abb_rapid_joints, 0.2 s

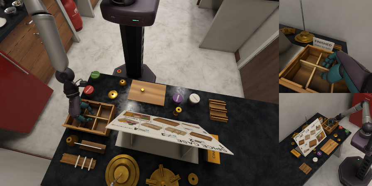R joints 53 86 45 86 -2 2 -41, 613 -63 51, 3 45 -89, 100 -2 2, 20, tips 15 29 125, 24 65 126, 6 64 125, -10 40 64, -22 40 58. Torso joints 794. Base. Camera 741 228 699, -44 -9 -90, -21 98 0
MoveAbsJ [53.3,86.4,45.2,85.5,-2.4,1.6,-40.6], vmax, fine, tool0;
g_MoveTo 20.3;
Set_thumb [15.3,29.2,124.7];
Set_index [23.7,64.5,125.6];
Set_middle [6.2,64.4,124.9];
Set_ring [-9.9,40.4,64.2];
Set_little [-21.9,39.7,57.9];
Set_torso [794.5];
Set_base [0.0,0.0,0.0];

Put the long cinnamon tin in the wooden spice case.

MoveAbsJ [53.3,85.4,45.2,86.2,-2.1,1.6,-40.2], vmax, fine, tool0;
Set_thumb [15.4,29.3,124.7];
Set_index [23.6,64.9,125.7];
Set_middle [6.5,65.0,125.0];
Set_ring [-10.1,39.9,65.8];
Set_little [-21.3,39.1,58.2];
